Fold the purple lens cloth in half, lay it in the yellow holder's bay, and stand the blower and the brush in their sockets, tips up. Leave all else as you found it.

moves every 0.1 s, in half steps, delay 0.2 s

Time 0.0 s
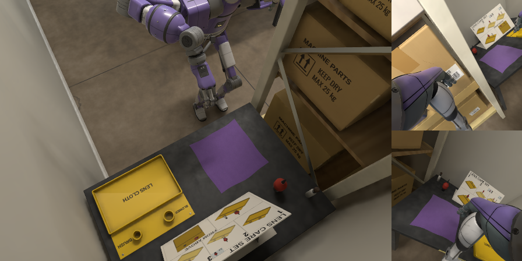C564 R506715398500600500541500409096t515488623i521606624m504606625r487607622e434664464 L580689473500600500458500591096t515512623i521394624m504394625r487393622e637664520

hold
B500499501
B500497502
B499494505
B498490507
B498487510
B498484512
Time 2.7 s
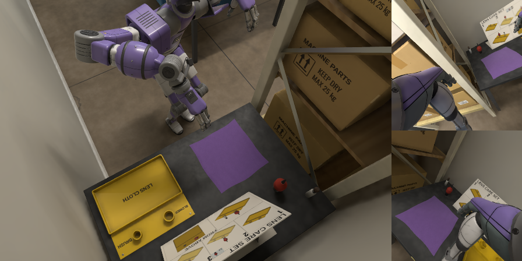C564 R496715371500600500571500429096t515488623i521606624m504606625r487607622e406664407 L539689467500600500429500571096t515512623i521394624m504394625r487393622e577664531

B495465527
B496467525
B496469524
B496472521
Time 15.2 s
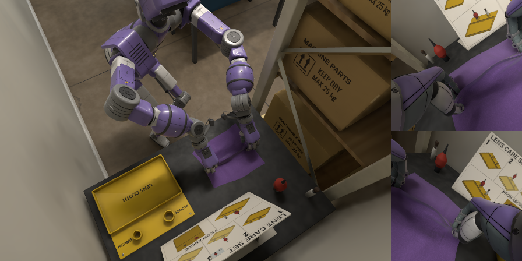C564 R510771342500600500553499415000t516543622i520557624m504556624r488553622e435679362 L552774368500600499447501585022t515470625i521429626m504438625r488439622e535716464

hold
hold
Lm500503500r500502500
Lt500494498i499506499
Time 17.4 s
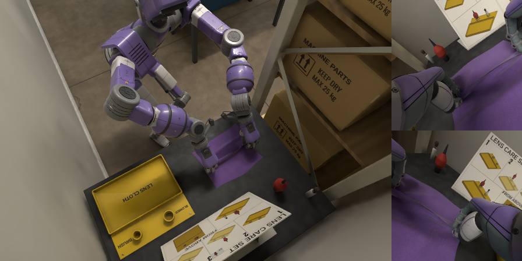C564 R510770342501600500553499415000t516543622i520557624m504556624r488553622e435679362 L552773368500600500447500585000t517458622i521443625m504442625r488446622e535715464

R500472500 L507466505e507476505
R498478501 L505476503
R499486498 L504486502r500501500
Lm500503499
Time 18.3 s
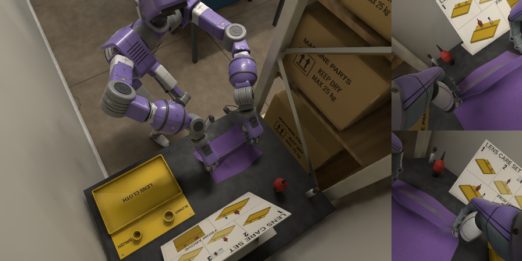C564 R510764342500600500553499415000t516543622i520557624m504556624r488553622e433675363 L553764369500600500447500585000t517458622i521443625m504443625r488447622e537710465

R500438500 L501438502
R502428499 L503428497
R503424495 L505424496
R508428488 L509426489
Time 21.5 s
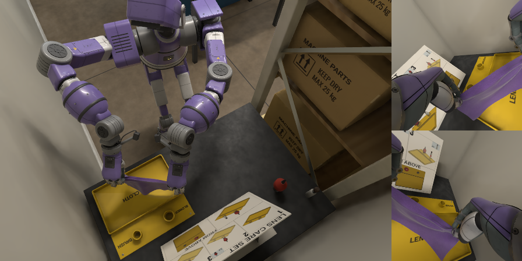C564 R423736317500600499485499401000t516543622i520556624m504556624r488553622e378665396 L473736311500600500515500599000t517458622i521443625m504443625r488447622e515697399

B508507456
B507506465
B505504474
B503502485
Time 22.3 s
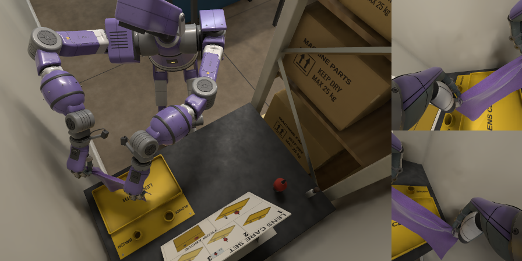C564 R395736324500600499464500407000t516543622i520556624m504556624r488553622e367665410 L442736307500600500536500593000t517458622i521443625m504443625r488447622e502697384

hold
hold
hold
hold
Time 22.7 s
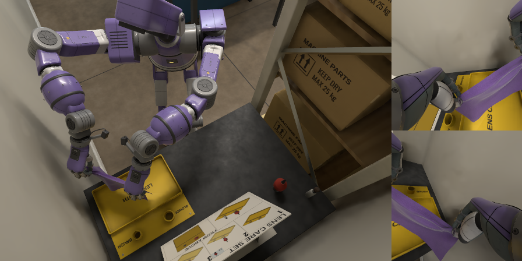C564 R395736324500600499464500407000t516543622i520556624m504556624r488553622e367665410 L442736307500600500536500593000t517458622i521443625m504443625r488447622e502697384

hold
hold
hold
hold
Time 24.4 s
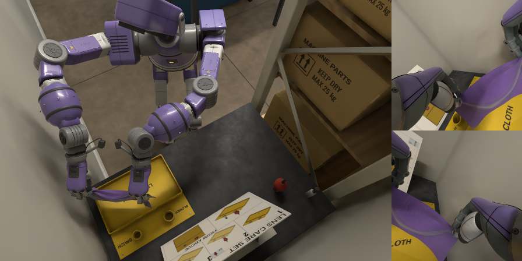C564 R400733302500599485497485401000t516543622i520556624m504556624r488553622e372671401 L447733301500599484503516599000t517458622i521443625m504443625r488447622e504695384

R543508455483466496500 L537508512485466498500
R543508464483468496500 L537508518486468496500
R540508473485472495500 L534510523488470495500
R538508480488472495500 L536510529488472495500
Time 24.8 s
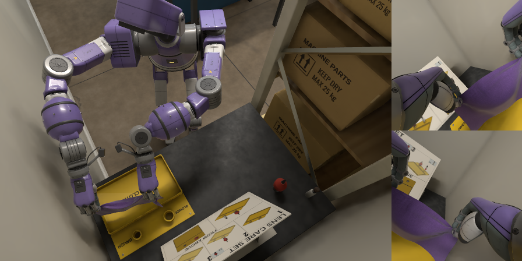C564 R410734290507596474523473407000t516543622i520556624m504556624r488553622e375681394 L455734301507596472477528593000t517458622i521443625m504443625r488447622e507695383

R536512484488474495500 L535512531490474495500
R532518488490476495500 L531516529493476495500
R523526493493482498500 L523526523496482495500
R510538499497490500500 L513538515499490498500
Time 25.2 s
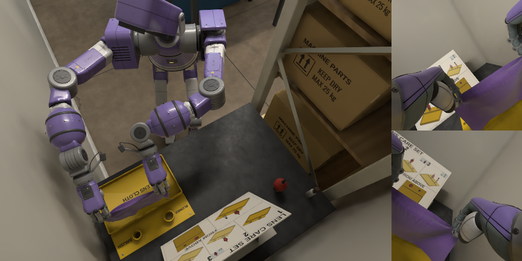C564 R418736285516593467540464416000t516543622i520556624m504556624r488553622e376692390 L463736307516593466460537584000t517458622i521443625m504443625r488447622e510696383

R501546507501496502500 L503546513504494502500
R489548518504498502500 L492550521507498502500
R480548528505500503500 L482550531507500502500
R473550539505500503500 L478548538505500503500
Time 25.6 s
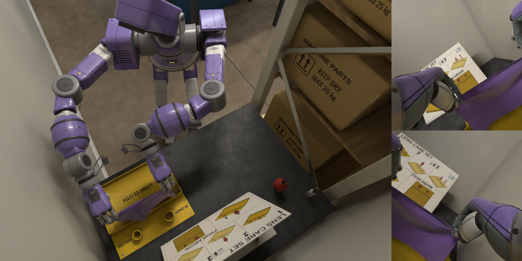C564 R422743284520592467547462421000t516543622i520556624m504556624r488553622e376700388 L466743311520592467453539579000t517458622i521443625m504443625r488447622e511700383

R472546544505500503500 L476546542505500503500
R470546545507500505500 L475544544505500503500
R470544545507500505500 L473544545505500503500e491544502
R469544546505500503500 L472542546505500503500
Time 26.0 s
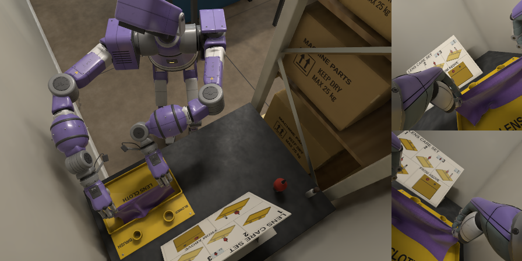C564 R417753292518594470548465420000t516543622i520556624m504556624r488553622e370701392 L461753318518594470452535581000t517458622i521443625m504443625r488447622e510706383

R469542546505502503500 L473540545505500503500
R472540544505502503500 L476540542505500503500e486536505
R476536540505500503500 L479538537504500502500e488544508
R478536533 L482534531504500502500
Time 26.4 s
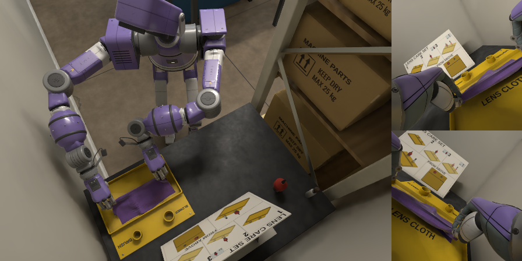C564 R411762301516595474549470418000t516543622i520556624m504556624r488553622e364702398 L455762328515595474451530582000t517458622i521443625m504443625r488447622e507714383

R481530527503500503500 L486528526
R486522520 L489520518
R491512511 L495512510501500502500
R494508505503500500500
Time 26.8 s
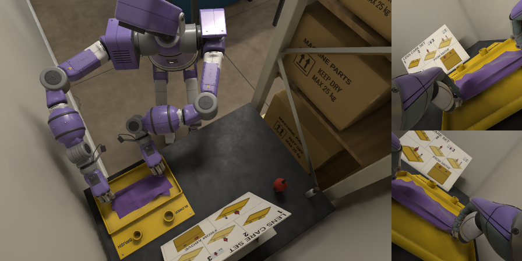C564 R407769308514596476549473418000t516543622i520556624m504556624r488553622e360702402 L451769335514596476451528583000t517458622i521443625m504443625r488447622e505721385

hold
hold
hold
R500492497 L505492496
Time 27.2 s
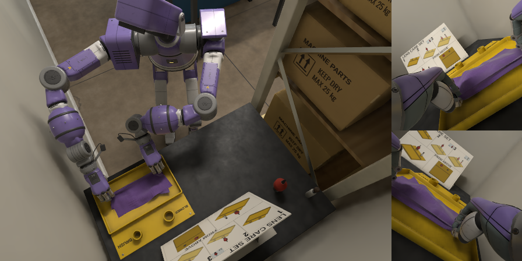C564 R406771310514596477550473417000t516543622i520556624m504556624r488553622e359703403 L450771336513596477451527583000t517458622i521443625m504443625r488447622e505722385

R503484492497500500500 L508482491497502500500
R510468484496500498500 L513468481494504500500
R513456475495502497500 L517458474493506501500
R518448469495502497500 L522448467491506502500
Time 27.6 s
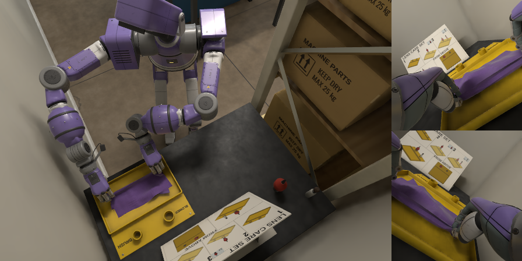C564 R407769309514596476550472418000t516543622i520556624m504556624r488553622e359702402 L451769335513596476452528583000t517458622i521443625m504443625r488447622e505721385

R519448464493500498500 L526446463490506501500
R524446460492500497500 L527444461490506501500e532462494
R524444458493500495500 L528442456490506501500
R526448453495500497500 L528444454492504499500
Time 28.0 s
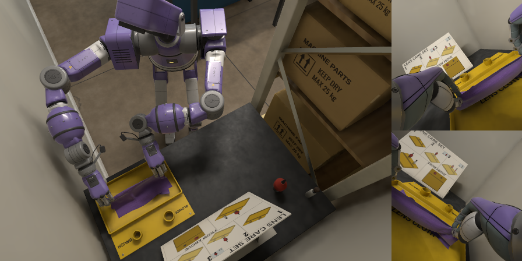C564 R411758302516595472549468419000t516543622i520556624m504556624r488553622e362700400 L455758328511594469455533583000t517458622i521443625m504443625r488447622e511717383

R526454453495500497500 L531450451493504501500
R527464452495500497500 L533460450493504501500
R530472449 L534468448494504500500
R529478448496502498500 L534474448494504500500e523482501
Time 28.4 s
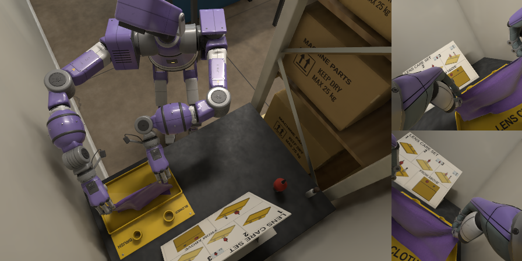C564 R417747292519593468548463420000t516543622i520556624m504556624r488553622e368699394 L461748318510593464458537583000t517458622i521443625m504443625r488447622e516710383

R529480451496502498500 L533476450e517484501
R521486463496500498500 L527482461496502501500e510488499
R513490475 L519488473
R505496488 L509494486
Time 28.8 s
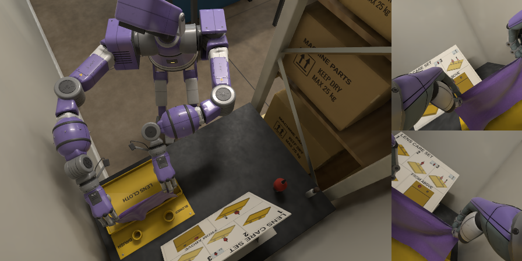C564 R424743282520592466547460421000t516543622i520556624m504556624r488553622e378701387 L467743308509592461459539582000t517458622i521443625m504443625r488447622e520707383

R502498496
hold
R497500500
hold
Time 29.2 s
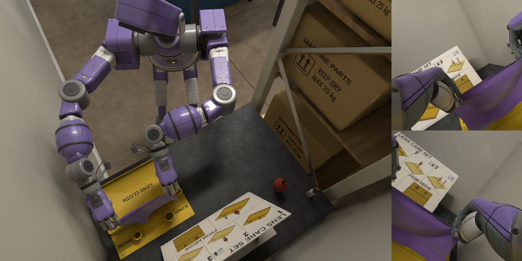C564 R425742279521592465547460422000t516543622i520556624m504556624r488553622e382702385 L469742306508591460460540582000t517458622i521443625m504443625r488447622e521706383

hold
hold
hold
hold
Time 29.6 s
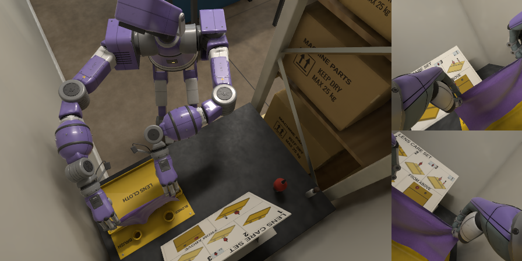C564 R425742279521592465547460422000t516543622i520556624m504556624r488553622e382702385 L469742306508591460460540582000t517458622i521443625m504443625r488447622e521706383

hold
hold
hold
hold
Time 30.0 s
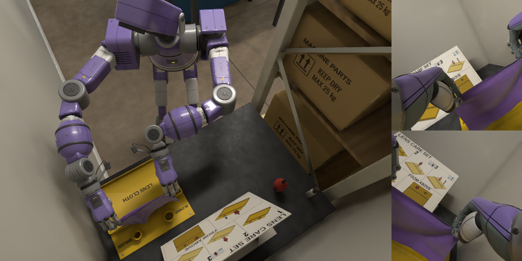C564 R425742279521591465547460422000t516543622i520556624m504556624r488553622e382702385 L469742306508591460460540582000t517458622i521443625m504443625r488447622e521706383

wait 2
R497504503 L500502503
R494508508 L497506508499500498500
R486514518 L490512516
R480516526 L484514525497500500500
R477516534 L479516534
R473516542 L476516542
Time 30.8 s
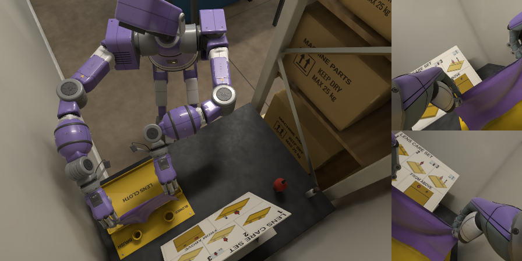C564 R423744282521591465547460422000t516543622i520556624m504556624r488553622e380702386 L467744308509591459460541582000t517458622i521443625m504443625r488447622e521707383

R471516549 L473516548
R470518551 L473518548e493506501
R470524551 L471522549
R468528552 L470526551503500500500
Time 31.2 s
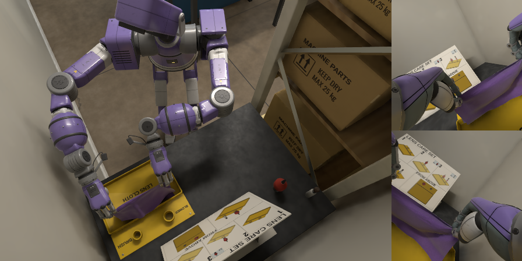C564 R418747291520591465547460422000t516543622i520556624m504556624r488553622e370701392 L462747317509590458460542582000t517458622i521443625m504443625r488447622e520710383

R469532549503500500500 L473532548504500502500
R472534546504500502500 L475536544505500503500
R476540542505500503500 L476540540505500503500
R478546538505500503500 L478544538507500502500e484522503
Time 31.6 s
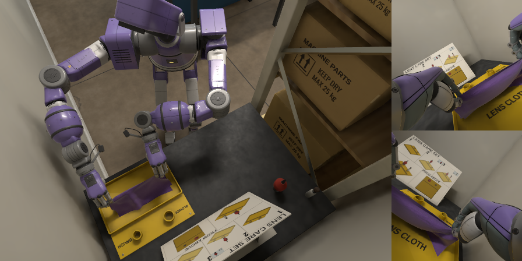C564 R411753301520592466547460421000t516544622i520556624m504556624r488553622e361700400 L456753327508591460460540582000t517458622i521443625m504443625r488447622e517713383

R482548531505500503500 L481546530507500502500e487520503
R486550526507500505500 L486548523505500503500e490524504
R489546518507500505500 L492544515505500503500
R492542512507500502500 L494542511505500503500
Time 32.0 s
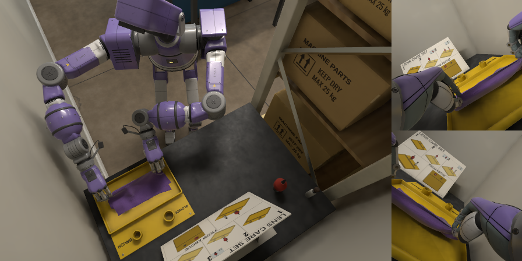C564 R407763308518593469548464420000t516544622i520556624m504556624r488553622e357701405 L451763335506593464459536584000t517458622i521443625m504443625r488447622e513718384

R494532508504500502500 L495530507504500502500
R497522505 L497520505
R500508503501500502500 L500508503
L501504502501500502500
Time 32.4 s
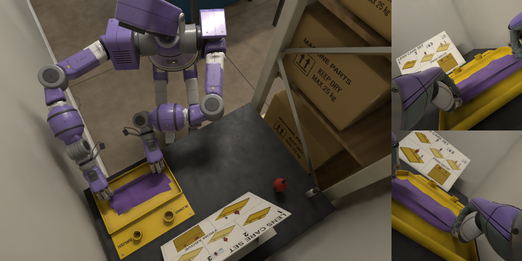C564 R405770311516595472548468419000t516544622i520556624m504556624r488553622e357703405 L450770337505594467458532585000t517458622i521443625m504443625r488447622e512723385

hold
hold
R503492495 L503492495
R506482489 L506482489
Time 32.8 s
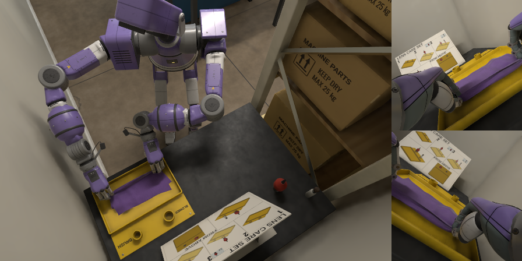C564 R406771311516595473549469418000t516544622i520556624m504556624r488553622e357703405 L450771337504594467458531585000t517458622i521443625m504443625r488447622e512724385

R511468479 L511468482
R516456473 L514456477502500499500e513468494
R520444469498500501500 L518446469e516460494
R522440465 L521440463
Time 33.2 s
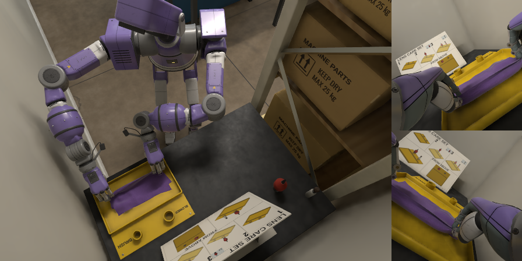C564 R407766308516595473549469418000t516544622i520556624m504556624r488553622e358702403 L452766334504594467458531585000t517458622i521443625m504443625r488447622e513722384

R525438459497500503500 L525436459
R527438455497502503500 L528436456497502500500
R530438452494502502500 L530438452496502498500
R530444452492502499500 L529446451493500498500e514466498
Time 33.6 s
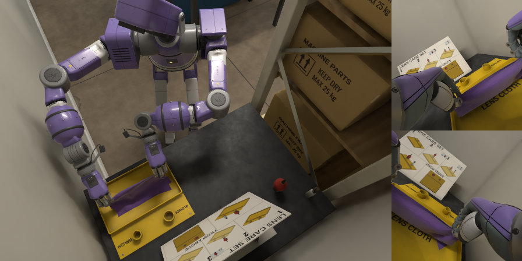C564 R412754300514595472549469419000t516544622i520556624m504556624r488553622e363697399 L456753327505595468459531586000t517458622i521443625m504443625r488447622e516714383

R532452448489502499500 L530454449490500495500e513468499
R532462445486502499500 L530460447488500495500
R532472448485502498500 L532470448488500495500
R530482449485502498500 L532480448488500495500
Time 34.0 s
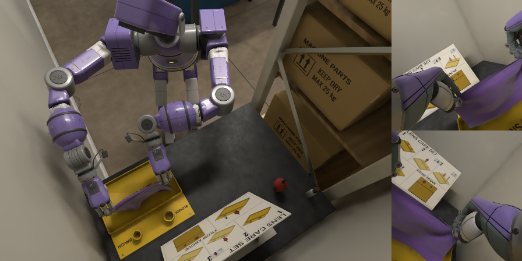C564 R419742289514593466548464420000t516544622i520555624m504556624r488553622e371694393 L462743316507593463460537584000t517458622i521443625m504443625r488447622e520707383

R528492454487502498500 L528492454490500495500
R525502459490502498500 L525502459492500497500
R518512469493502498500 L519512470493500498500
R511518479 L513518481496500498500
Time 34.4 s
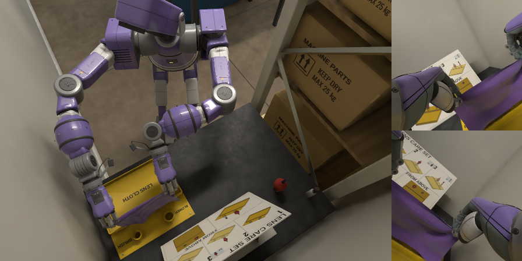C564 R425739279515589457546455423000t516544622i520555624m504556624r488553622e379696387 L469739305510589456461544581000t517458622i521443625m504443625r488447622e521706383

R505518490497500500500 L505518490e500504500
R502512496 L500514497
R499506498
hold
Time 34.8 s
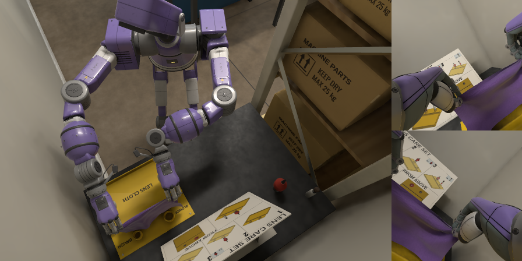C564 R427742275515588455546453424000t516544622i520555624m504556624r488553622e384701384 L471742301511588454462546580000t517458622i521443625m504443625r488447622e522708383

hold
hold
hold
hold
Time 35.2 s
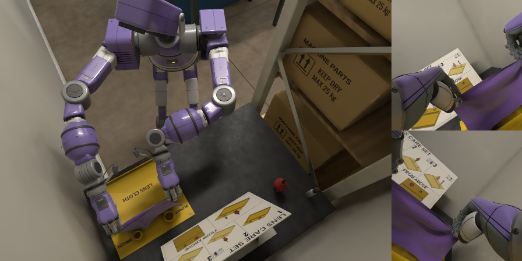C564 R427743275515588454546453425000t516544622i520555624m504556624r488553622e385702384 L471743301511588454462547580000t517458622i521443625m504443625r488447622e521708383

hold
hold
hold
hold
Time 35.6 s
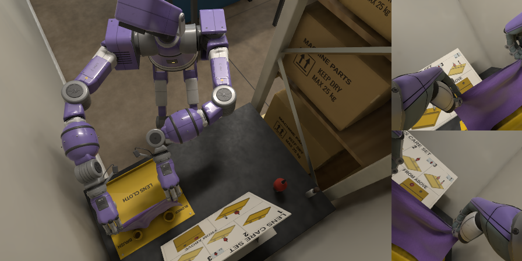C564 R427743275515588455546453424000t516544622i520555624m504556624r488553622e384702384 L471743301511588454462547580000t517458622i521443625m504443625r488447622e521708383

hold
hold
hold
hold
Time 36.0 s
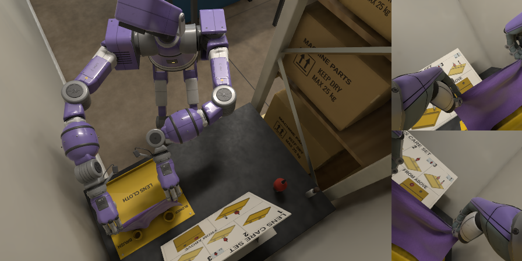C564 R427743275515588455546453424000t516544622i520555624m504556624r488553622e384702384 L471743301511588454462547580000t517458622i521443625m504443625r488447622e521708383

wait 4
R500496500499500498500 L502496499497500500500
R500490500 L503490497496500498500
R500484500496502498500 L505484496495500497500
R500480500495502497500 L505480496495498497500
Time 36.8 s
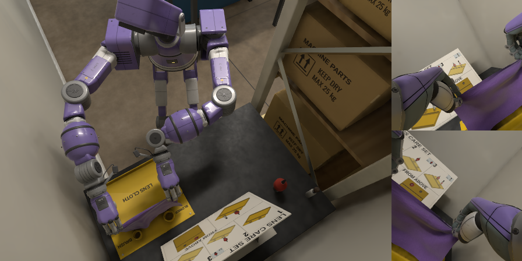C564 R427742275516588454545453425000t516544622i520555624m504556624r488553622e384702384 L471742301511588453462547580000t517458622i521443625m504443625r488447622e521708383

R500482500495500497500 L505482496496498498500
R500488500496500498500 L503486497496500498500
hold
L503498500
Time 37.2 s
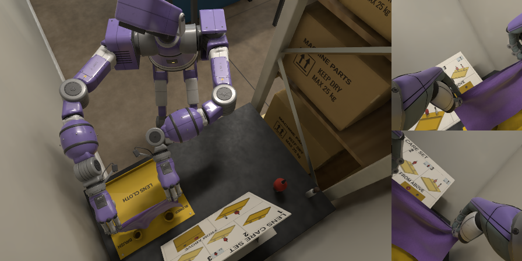C564 R427739275517586451544449426000t516544622i520555624m504556624r488553622e383700384 L472739300513586450462551578000t517458622i521443625m504443625r488447622e521706383

R499498498
hold
hold
hold
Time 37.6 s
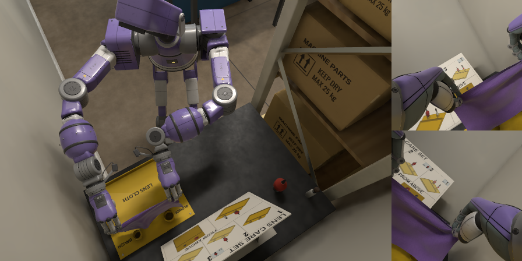C564 R427738275517585450544448426000t516544622i520555624m504556624r488553622e383700385 L472738300513585449463552577000t517458622i521443625m504443625r488447622e522706383

hold
hold
hold
hold
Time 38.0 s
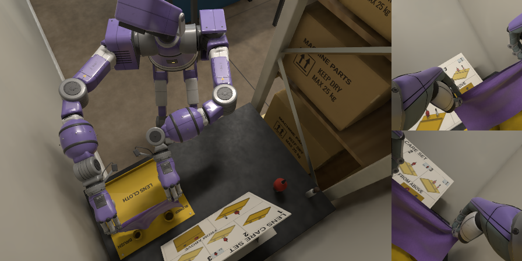C564 R427738275517585450544448426000t516544622i520555624m504556624r488553622e383700385 L472738300513585449463552577000t517458622i521443625m504443625r488447622e522706383

hold
hold
hold
hold
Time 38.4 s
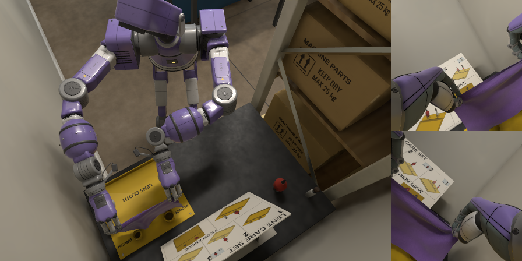C564 R427738275517585450544448426000t516544622i520555624m504556624r488553622e383700385 L472738300513585449463552577000t517458622i521443625m504443625r488447622e522706383

hold
hold
B501500500
B506503500
B514508500
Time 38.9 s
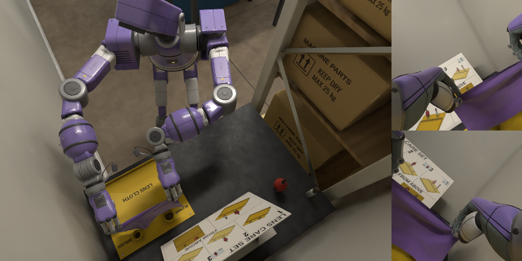C564 R427738275517585450544448426000t516544622i520555624m504556624r488553622e383700385 L472738300513585449463552577000t517458622i521443625m504443625r488447622e522706383

B518509500
B513506500
hold
hold
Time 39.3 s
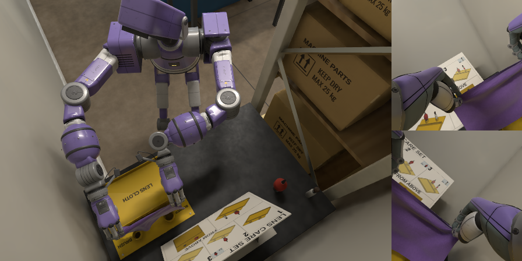C564 R431738269517585451544449426000t516544622i520555624m504556624r488553622e386700380 L476738294513585449463552577000t517458622i521443625m504443625r488447622e525706378

R497496505
L502500499
hold
hold
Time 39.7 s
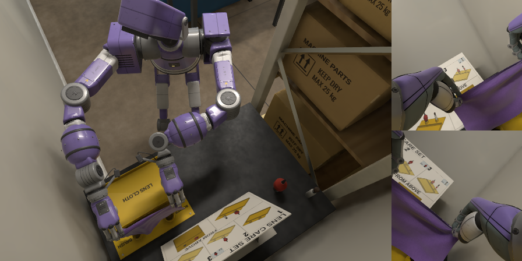C564 R431738269517585450544448426000t516544622i520555624m504556624r488553622e386700379 L475738295513585449463552577000t517458622i521443625m504443625r488447622e525706377

hold
hold
hold
hold
